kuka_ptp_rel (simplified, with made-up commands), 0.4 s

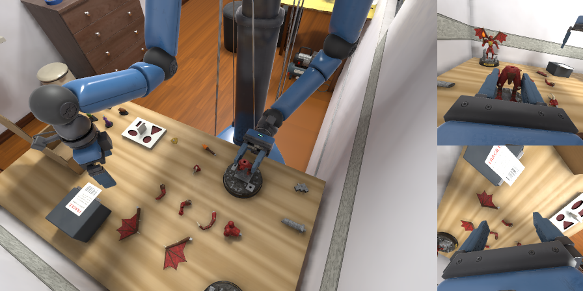R joints 12 22 94 0 -113 -138, 555 -312 187, 5 -1 -100, -80 -59 -4, 94. L joints -41 -22 82 -141 -40 -34, 415 47 99, 96 -29 6, -29 -96 -1, 48. Torso joints 741. Base. Camera 750 66 687, -54 -17 -83, -23 97 -4

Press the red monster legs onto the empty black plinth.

R: PTP_REL {A1 -0.02, A2 -0.05, A3 0.12, A4 -0.01, A5 -0.05, A6 0.01}
L: PTP_REL {A1 -0.21, A2 1.85, A3 -4.28, A4 -2.27, A5 -3.54, A6 2.91}
L: GRIP(38.4)
